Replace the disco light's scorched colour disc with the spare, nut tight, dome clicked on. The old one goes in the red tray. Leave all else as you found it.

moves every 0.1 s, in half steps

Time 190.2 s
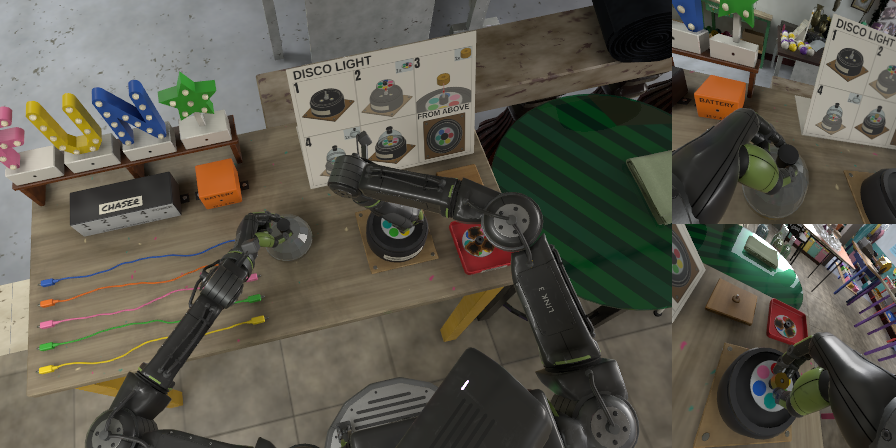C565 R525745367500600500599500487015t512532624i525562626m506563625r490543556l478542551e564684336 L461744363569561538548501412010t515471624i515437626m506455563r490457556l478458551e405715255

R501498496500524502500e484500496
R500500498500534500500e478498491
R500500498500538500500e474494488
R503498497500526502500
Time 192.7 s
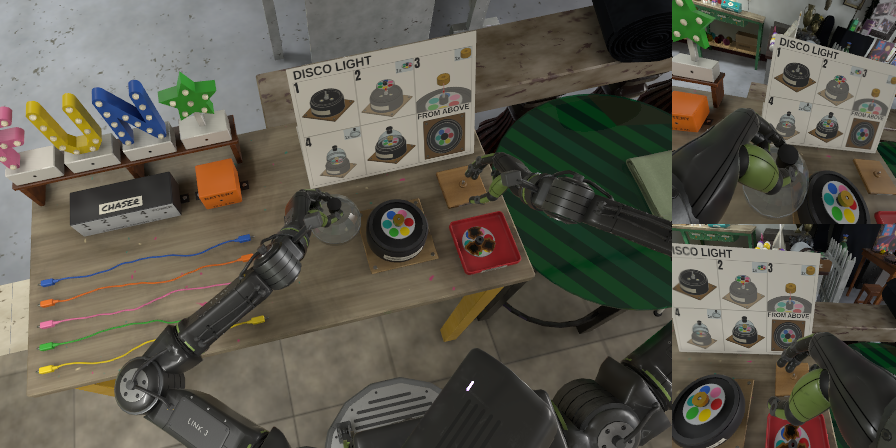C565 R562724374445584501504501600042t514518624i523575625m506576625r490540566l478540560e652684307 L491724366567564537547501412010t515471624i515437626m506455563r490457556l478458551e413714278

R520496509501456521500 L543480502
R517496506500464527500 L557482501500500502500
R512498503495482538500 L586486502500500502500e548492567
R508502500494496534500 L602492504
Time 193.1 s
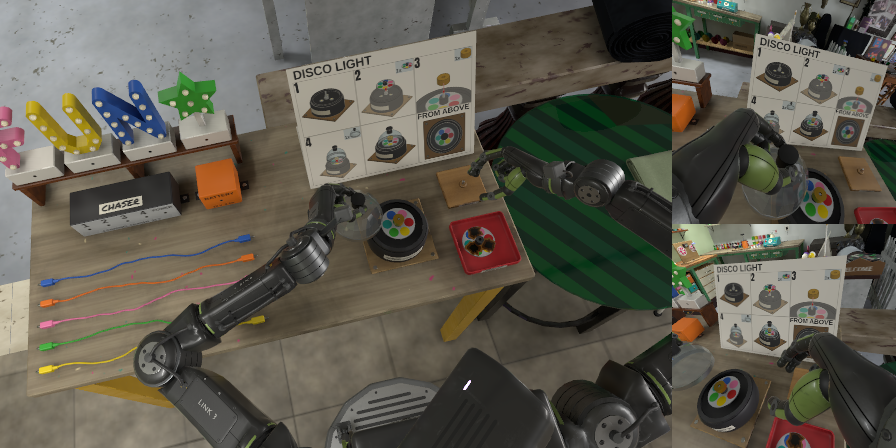C565 R565723375430570485479500598042t514518624i523575625m506576625r490540566l478540560e656691302 L504721367567565536546501411010t515471624i515437626m506455563r490457556l478458551e421713290

L604496504499500504500
L588506502
R497498497500500500500 L558522499500502502500
L527536498t502489497e523514514
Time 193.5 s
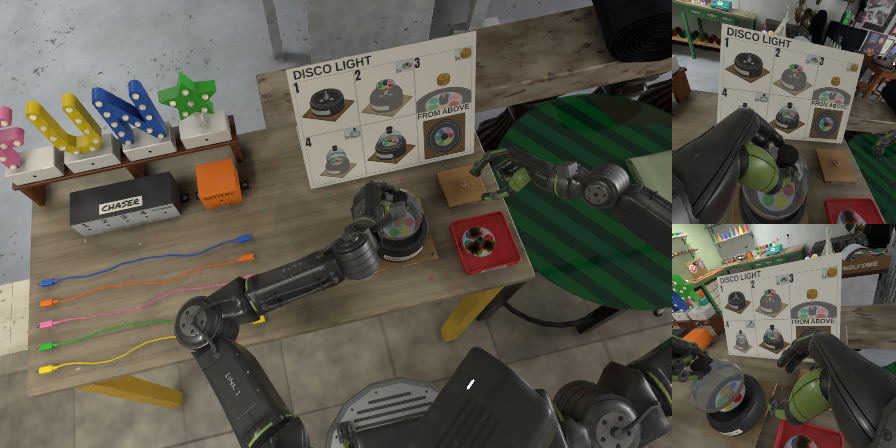C565 R566724375425564484479500598042t514518624i523575625m506576625r490540566l478540560e657693301 L524723368566567535546501411010t515471624i515437626m506455563r490457556l478458551e435714302

L507540497
L501532496
hold
hold
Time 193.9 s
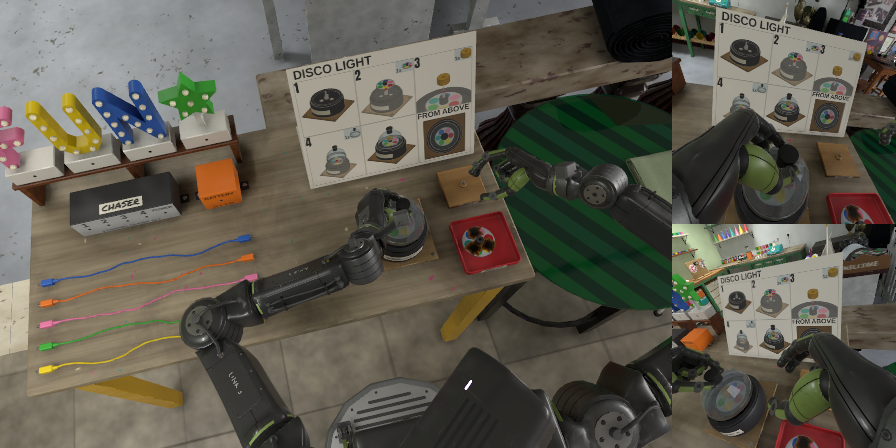C565 R565723375425564484479500598042t514518624i523575625m506576625r490540566l478540560e657693302 L525730368566567535546501411010t516471624i515437626m506455563r490457556l478458551e435717302

L499498498
hold
hold
hold
R495496497 L495498497
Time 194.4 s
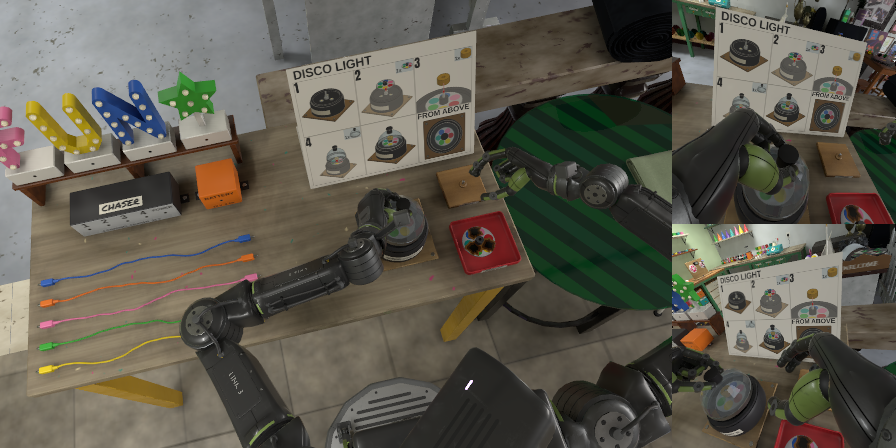C565 R565724375425564484479500598042t514518624i523575625m506576625r490540566l478540560e657693301 L525730368566567534546501411010t516471624i515437626m506455563r490457556l478458551e435717302

hold
hold
hold
R499498496 L497506497502500500500
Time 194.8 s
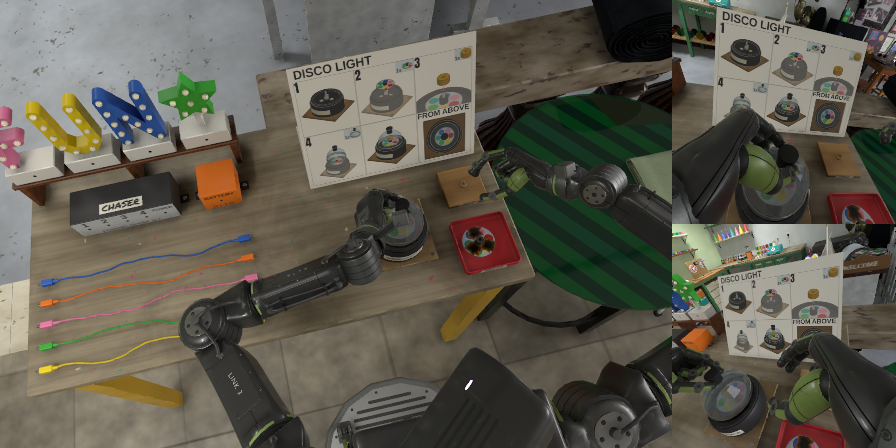C565 R565723375425564484479500598042t514518624i523575625m506576625r490540566l478540560e657693302 L524730368566567534546501411010t516471624i515437626m506455563r490457556l478458551e435717301

L497512497503500503500
L502510500
L506506501
L505504497500500498500
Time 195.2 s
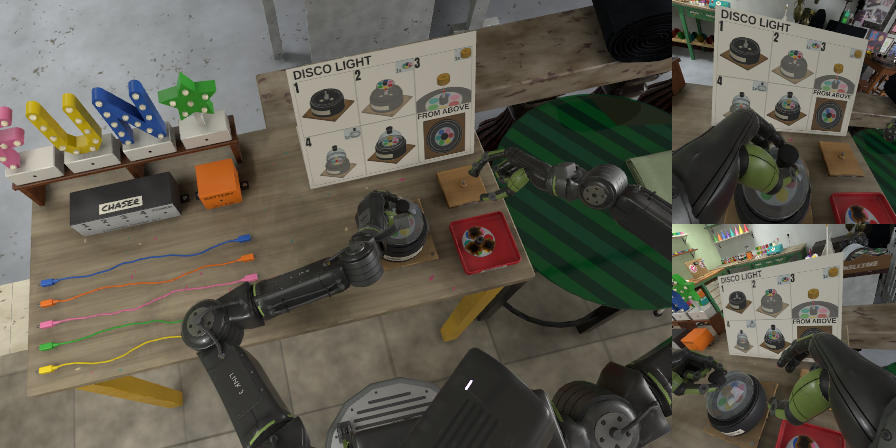C565 R565723375425564484479500598042t514518624i523575625m506576625r490540566l478540560e657693302 L525733368565567535546503411010t516471624i515437626m506455563r490457556l478458551e436719301

L502502490503500497500
L492504490504498493500
L485506494505498489500
L488504497504500491500
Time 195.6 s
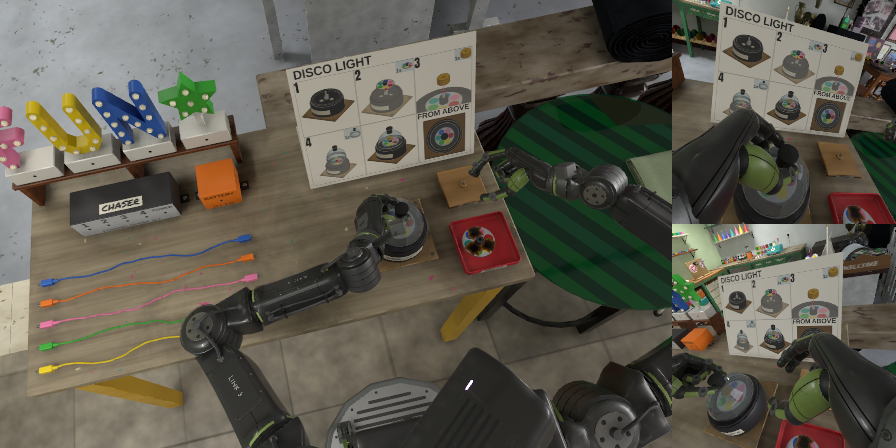C565 R565723375425564484479500598042t514518624i523575625m506576625r490540566l478540560e657693302 L524734367568563538547503412010t516471624i515437626m506455563r490457556l478458551e434722299

hold
L499500498
hold
L499502498t500487496i502513496
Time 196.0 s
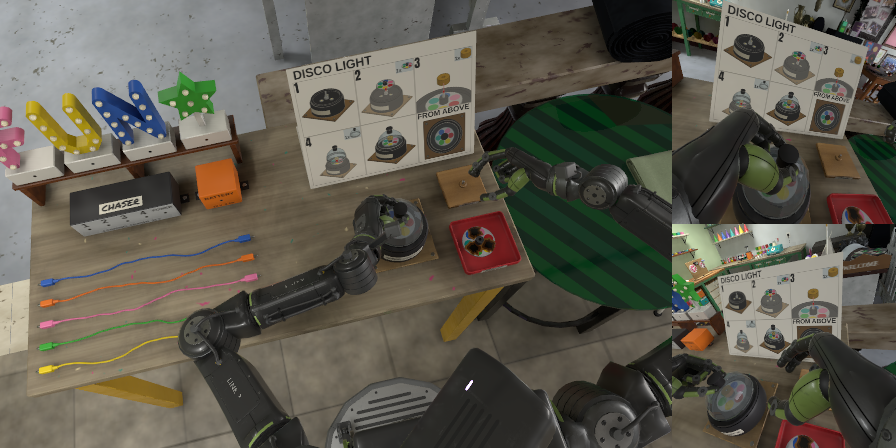C565 R565723375425564484479500598042t514518624i523575625m506576625r490540566l478540560e657693302 L524734367569562538546503411010t516471624i515437626m506455563r490457556l478458551e433723298

L499514498t501484495i503516495
L499526498i503517495
L499536498t499484495e499512494
L498544500
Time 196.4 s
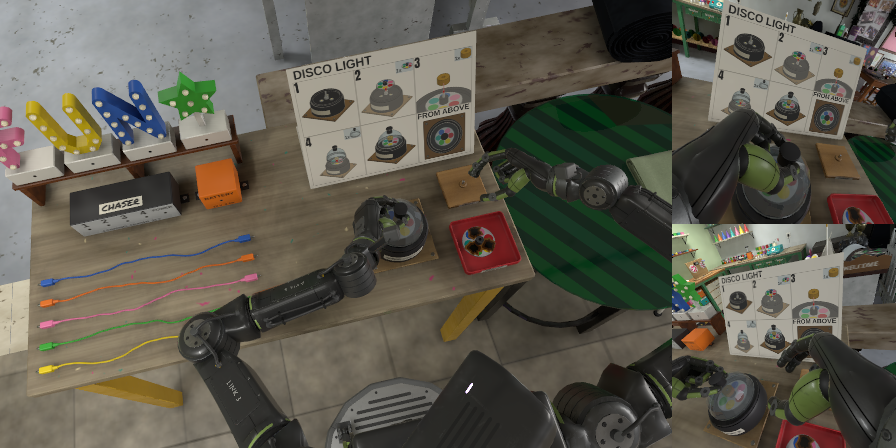C565 R565723374425564484479500598042t514518624i523575625m506576625r490540566l478540560e657693302 L524736367570560539546504411009t519470624i517437626m506455563r490457556l478458551e433725297

L498544500t498486496i501518494
hold
hold
hold
L498526500
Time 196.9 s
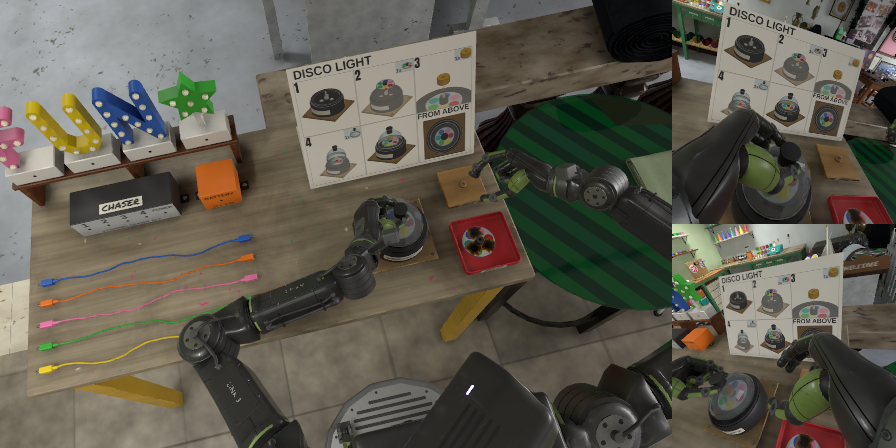C565 R565723374425564484479500598042t514518624i523575625m506576625r490540566l478540560e657693302 L523736367570559540546506411009t520470624i518438626m506455563r490457556l478458551e433725297

L498512500
L498498500
L497488497
L497488497
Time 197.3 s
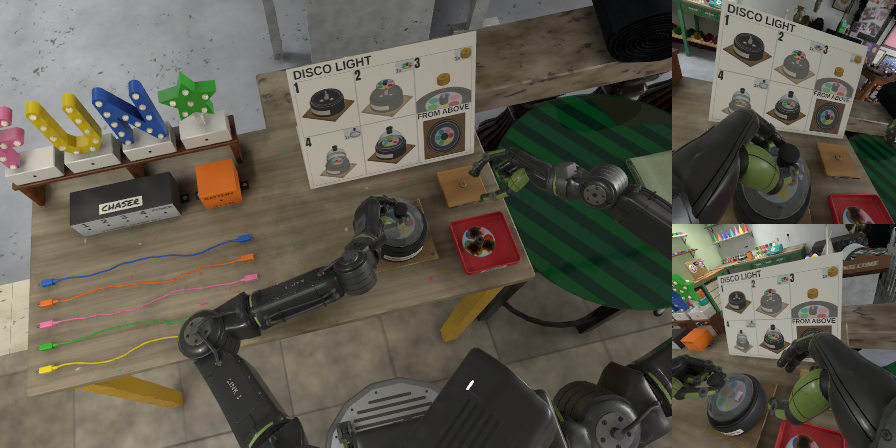C565 R565724375425564484479500598042t514518624i523575625m506576625r490540566l478540560e657693302 L524735367569562538546503411009t517471624i516438626m506455563r490457556l478458551e433723298

hold
hold
Lt502484495
Lt501488497i502513496
L497496497t500496499i500504499
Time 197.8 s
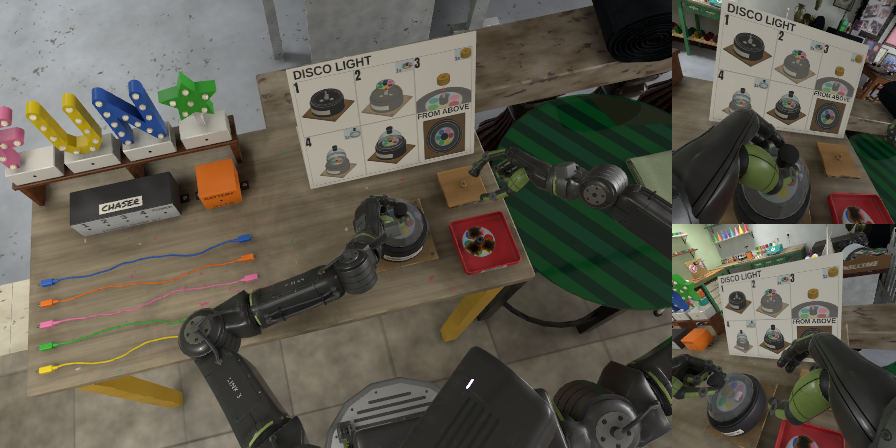C565 R565723375425564484479500598042t514518624i523575625m506576625r490540566l478540560e657693302 L524735367569562538546502411009t516471624i516438626m506455563r490457556l478458551e433723298

L499500498t500501500i500499500
Lt500503500i500497500
L495498497t500505500i500495500
L480488489t499516500i500483499m500502503r500502504l501502502
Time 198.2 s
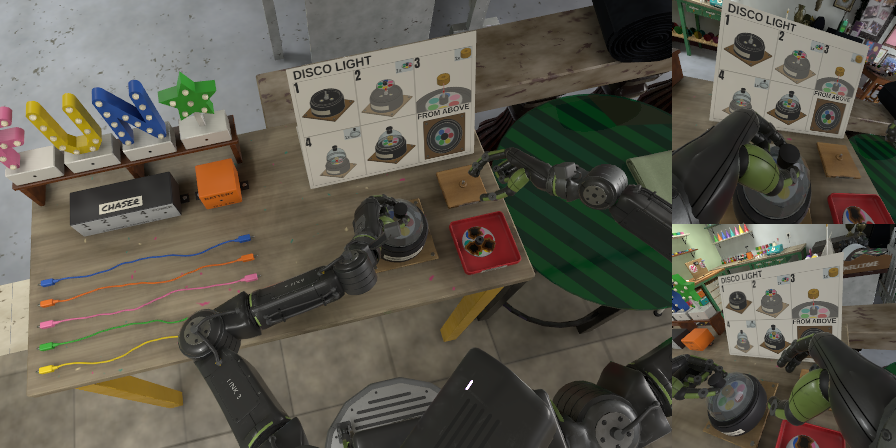C565 R565723375425564484479500598042t514518624i523575625m506576625r490540566l478540560e657693302 L523735367569562538546503411015t516474624i516434626m506455563r490457556l478458551e433724298

L464472479t499513500i500485499m500503505l500501503e468478480
L447456471t499507500i500491500m500501509r500502506l500502505e455462471
L438444465r500500504
L435436462i500501500m500499505r500500504
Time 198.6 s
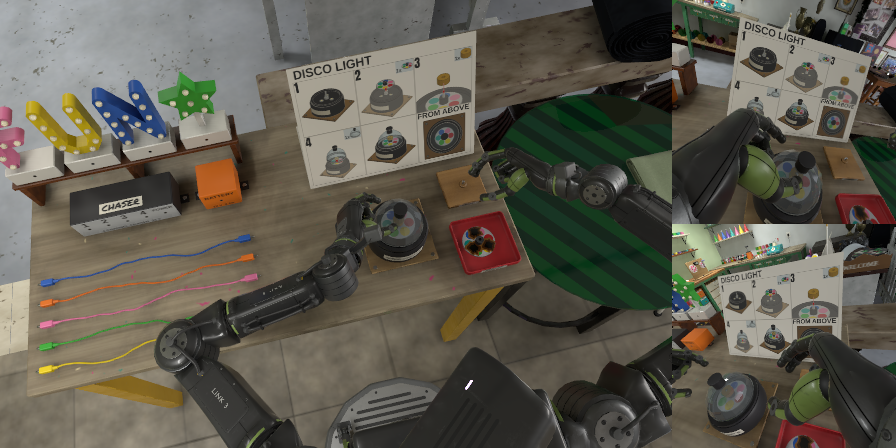C565 R565723375425564484479500598042t514518624i523575625m506576625r490540566l478540560e657693302 L513727362569562538546503411033t515486624i515420626m506457572r490459562l478461556e424717291

L436438464l501500502
L449450472r500500502
L464464479r500500502l501500502
L480478487m500500501
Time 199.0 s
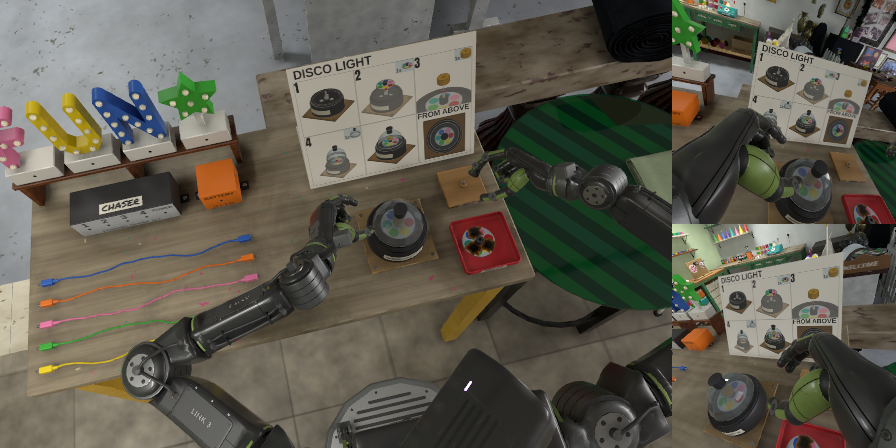C565 R565723375425564484479500598042t514518624i523575625m506576625r490540566l478540560e657693302 L503716356569562538546503411032t515486624i515421625m506457574r490459565l479461558e415711282

Lr500501501l500500501
Ll500500501
hold
hold
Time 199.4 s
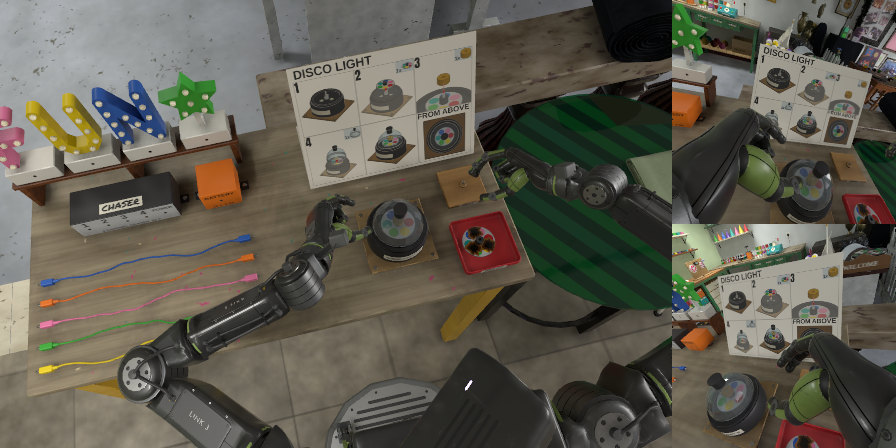C565 R565723375425564484479500598042t514518624i523575625m506576625r490540566l478540560e657693302 L501715355569562538546503411032t515486624i515421625m506457574r490460566l479461559e415710281

hold
hold
hold
hold
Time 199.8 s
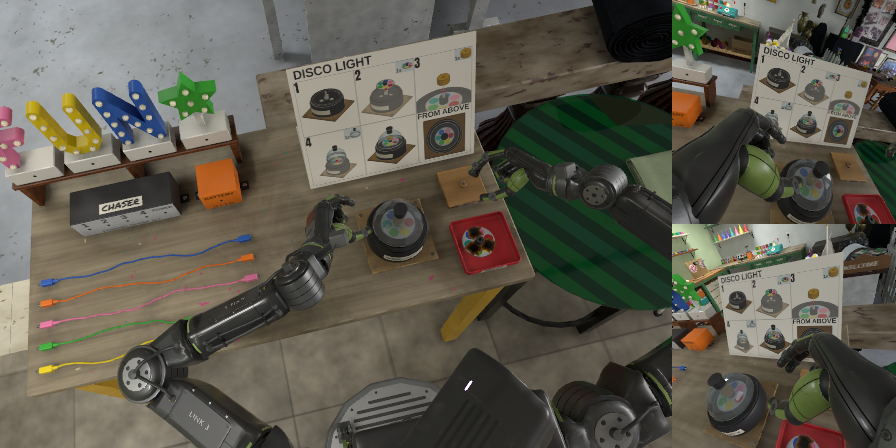C565 R565723375425564484479500598042t514518624i523575625m506576625r490540566l478540560e657693302 L501715355569562538546503411032t515486624i515421625m506457574r490460566l479461560e415710281

done
